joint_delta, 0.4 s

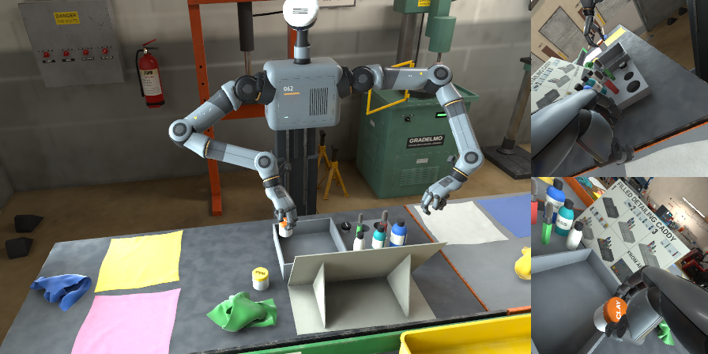R joints 17 65 -59 133 13 -57 58, 438 -132 970, 1 -1 -100, 93 37 0, 37, tips 16 16 124, 26 71 125, 6 69 124, -14 43 56. L joints 25 93 -71 84 -29 53 59, 408 430 942, 1 1 -100, -18 98 0, 44, tips 17 -16 124, 26 -77 125, 6 -77 124, -13 -41 66. Torso joints 799. Base. Camera 1511 -302 1782, -86 8 -50, 12 99 -4

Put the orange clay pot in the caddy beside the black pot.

R545366418493446410486485t504528493i499486497m500488496r500500500 L500500500500501500500499t500500500i500501500m500500500r500500500 B500500500
